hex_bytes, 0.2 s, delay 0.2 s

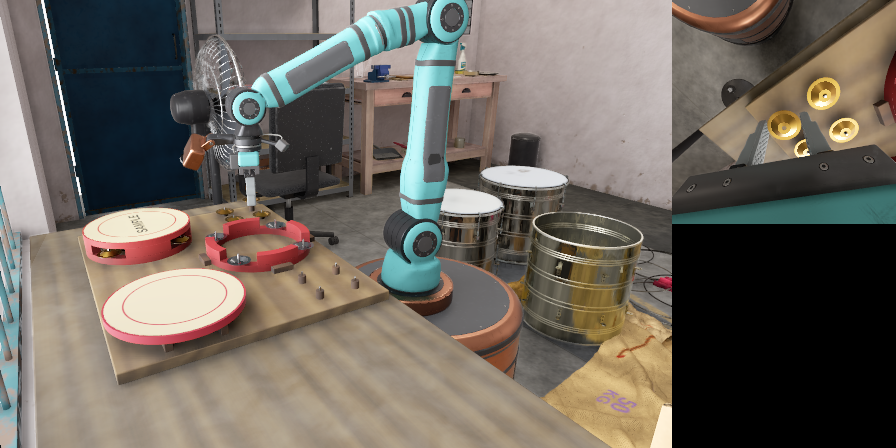R -213 370 1174, 0 100 0, 16 0 -99, 44. Camera 424, 0 35 94, 100 0 0

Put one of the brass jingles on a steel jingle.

89FA197D68037FD821A21
